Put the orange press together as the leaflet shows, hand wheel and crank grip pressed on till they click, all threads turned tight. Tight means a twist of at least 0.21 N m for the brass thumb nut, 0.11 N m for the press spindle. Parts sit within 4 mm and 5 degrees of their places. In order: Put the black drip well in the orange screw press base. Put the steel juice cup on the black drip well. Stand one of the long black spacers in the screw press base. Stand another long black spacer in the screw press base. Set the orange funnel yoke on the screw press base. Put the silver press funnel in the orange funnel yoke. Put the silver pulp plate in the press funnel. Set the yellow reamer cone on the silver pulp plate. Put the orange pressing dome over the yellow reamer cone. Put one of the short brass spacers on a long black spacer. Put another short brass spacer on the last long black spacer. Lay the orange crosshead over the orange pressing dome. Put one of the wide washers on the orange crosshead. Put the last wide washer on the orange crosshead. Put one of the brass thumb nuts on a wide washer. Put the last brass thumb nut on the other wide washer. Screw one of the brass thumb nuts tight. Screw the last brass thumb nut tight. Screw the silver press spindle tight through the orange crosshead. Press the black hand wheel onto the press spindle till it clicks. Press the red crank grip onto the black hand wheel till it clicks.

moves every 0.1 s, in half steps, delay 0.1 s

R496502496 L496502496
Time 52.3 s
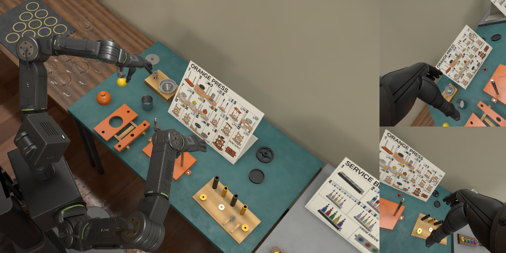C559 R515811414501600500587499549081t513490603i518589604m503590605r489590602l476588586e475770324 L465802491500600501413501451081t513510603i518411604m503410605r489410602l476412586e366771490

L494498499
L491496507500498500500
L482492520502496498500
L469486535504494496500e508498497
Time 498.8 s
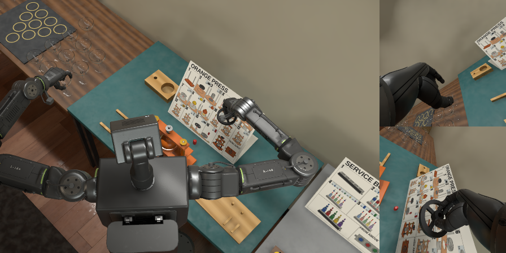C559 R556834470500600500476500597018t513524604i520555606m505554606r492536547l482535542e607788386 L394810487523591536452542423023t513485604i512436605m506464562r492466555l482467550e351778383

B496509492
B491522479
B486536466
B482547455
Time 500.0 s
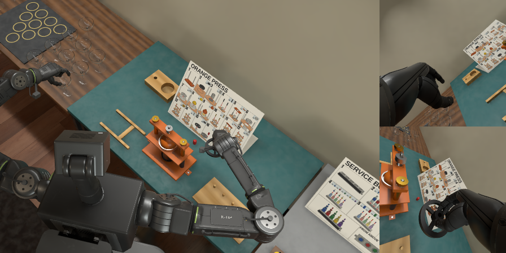C559 R542833431500600500502500600018t513524605i520555605m506554605r492536547l482535542e570787336 L390810491532590529434543439023t513485604i512436605m506464562r492466555l482467550e321779399

R508506501
hold
hold
hold
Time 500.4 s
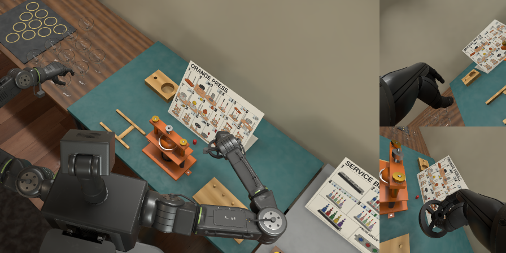C559 R546835432499600500503500600018t513524605i520555605m506554605r492536547l482535542e570787336 L394810491531591528433542439023t513485604i512436605m506464562r492466555l482467550e322779399

hold
hold
hold
hold
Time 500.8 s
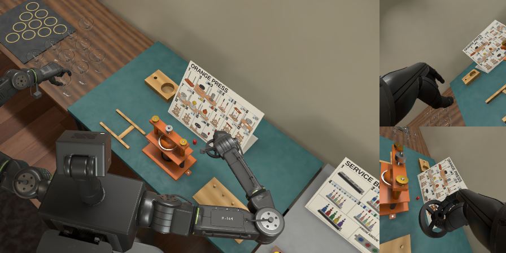C559 R544834431500600500502500600018t513524605i520555605m506554605r492536547l482535542e570787336 L392810491532591528433542439023t513485604i512436605m506464562r492466555l482467550e321779399

hold
hold
R481496512500504500500 L496502496
R467492531500506500500 L498502498
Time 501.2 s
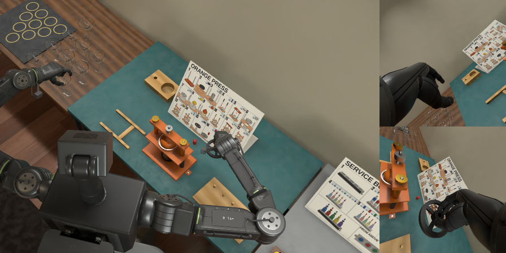C559 R544834431500600500502500600018t513524605i520555605m506554605r492536547l482535542e570787336 L392810491531591528433542439023t513485604i512436605m506464562r492466555l482467550e321779399

R443486557500512500500
R422480577500516500500e479592630
R403472591500522500500e469574655
R392464598500524500500t501517495i498490497m499492497e462536666
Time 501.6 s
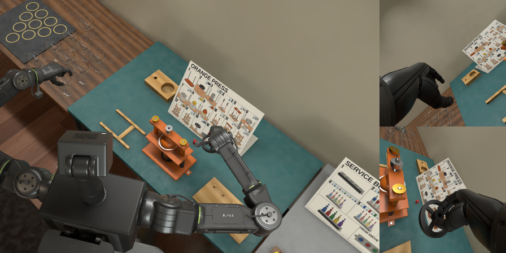C559 R538833438499600500507500600018t513524605i520555605m506554605r492536547l482535542e569796347 L393810491531591528433542439023t513485604i512436605m506464562r492466555l482467550e321779399

R385456592500530500500t502519494i498489497m499491496e462470664
R385450584502536498500t502521493i498488496m499490496e461406654
R383448568502542498500e452350643 Le516488527
R382450554502546498500m500491496e431322632
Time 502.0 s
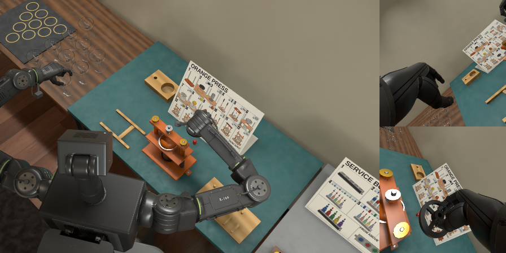C559 R522827453498600499522502598017t513524605i520555606m505553605r492536547l482535542e564797372 L393810491531591528433542439023t513485604i512436605m506464562r492466555l482467550e321779399

R386464528500548498500e419322609
R394484499500548496500e411338586
R414502477502548496500e413368564
R437518465502546498500e420396545
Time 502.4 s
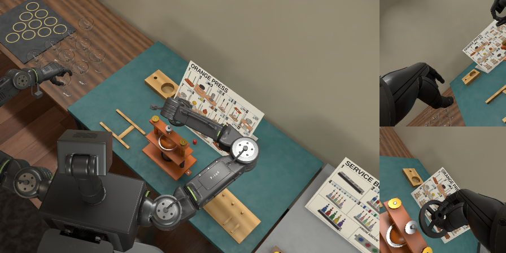C559 R504822459498600499544501590017t513524605i520554605m505553605r492536547l482535542e552770391 L392810491531591528433542439023t513485604i512436605m506464562r492466555l482467550e321779399

R461532469500538498500e436430532
R480544478500526500500e452462524
R489540487e473482514
R493528493500508500500e489498509
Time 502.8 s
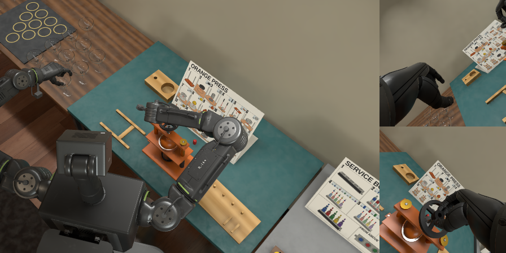C559 R496825455499600500562500579017t513524605i520554605m505553605r492536547l482535542e540756397 L392810491531591528433542439023t513485604i512436605m506464562r492466555l482467550e321779399

hold
R496504496t501519494i499490497m500492497
Rt500514496i499492498m500494498
hold
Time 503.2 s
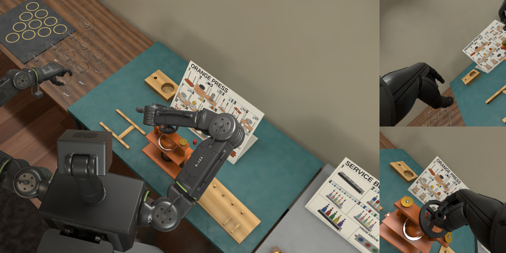C559 R496829454499600500564500577017t513524605i520554605m505553605r492536547l482535542e538754399 L393810491531591528433542439023t513485604i512436605m506464562r492466555l482467550e321779399

Ri499492497
hold
hold
hold
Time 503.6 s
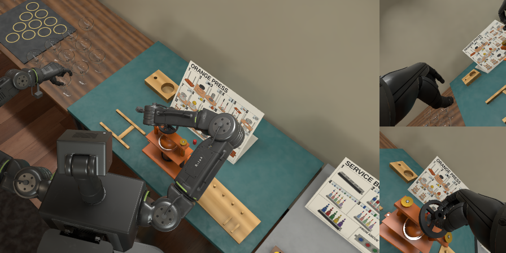C559 R496829454499600500564500577018t513524605i520554605m505554605r492536547l482535542e538754399 L393810491531591528433542439023t513485604i512436605m506464562r492466555l482467550e321779399

hold
R494502497
R494504497
hold
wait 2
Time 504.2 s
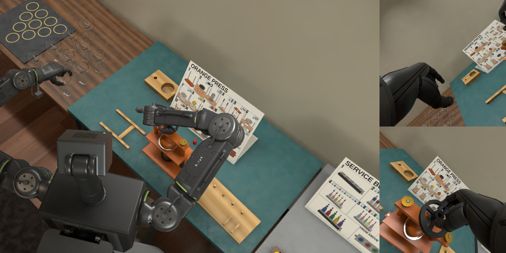C559 R495829454499600500564500577018t513524605i520554605m505554605r492536547l482535542e538754399 L393810491531591528433542439023t513485604i512436605m506464562r492466555l482467550e321779399

hold
R496502496500498500500
R496506496e504502498
R494508499498496500500e502498498
R494510499e496494500
R496510498e496494500
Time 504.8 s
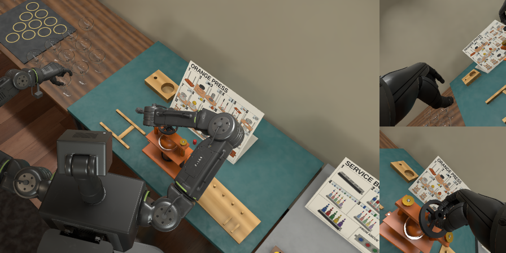C559 R495830454499600500563501577018t513524605i520554605m505554605r492536547l482535542e537753399 L393810491531591528433542439023t513485604i512436605m506464562r492466555l482467550e321779399

R498508498e494494501
R500508498e498494498
R500506498e498494498
R500506498
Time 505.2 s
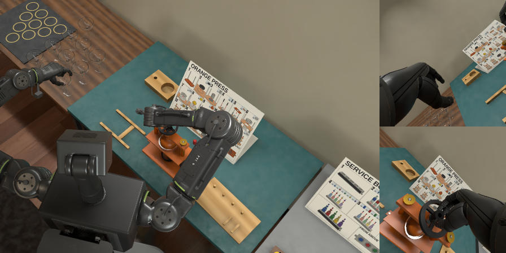C559 R495831454499600499563501578018t513524605i520554605m505554605r492536547l482535542e535751399 L393810491531591528433542439023t513485604i512436605m506464562r492466555l482467550e321779399

R498506498
R498510498
R498514498t502516495i498491498m500493497
R498518498t502518494m500492496
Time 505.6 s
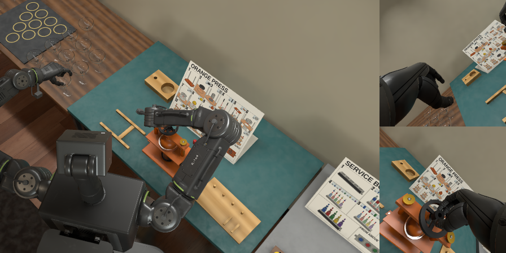C559 R495832454499600499563501578018t513523605i520554605m505553605r492536547l482535542e534750399 L392810491531591528433542439023t513485604i512436605m506464562r492466555l482467550e321779399

R498500498t502521493i498489497 L498502498
hold
Rt502522492
Rm500492497
